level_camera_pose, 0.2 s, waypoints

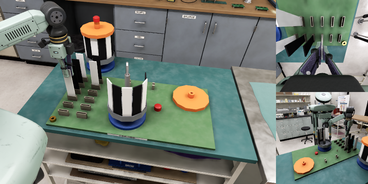R -279 528 726, 0 100 0, -16 0 -99, 3. Base. Camera 693, 2 65 76, 100 -3 0
R430632432500600500484500401003 B500500500

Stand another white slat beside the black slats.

R430623432500600500484500401000
